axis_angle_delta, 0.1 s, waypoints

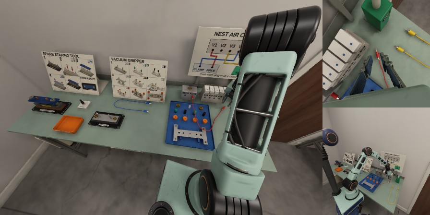R 591 -134 77, 23 -12 -96, -48 -88 0, 30. Base. Camera -9 157 650, 58 18 -79, 30 -95 0

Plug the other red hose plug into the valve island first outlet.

position: 0.0 -0.1 -0.8
base: 0.0 0.0 0.0
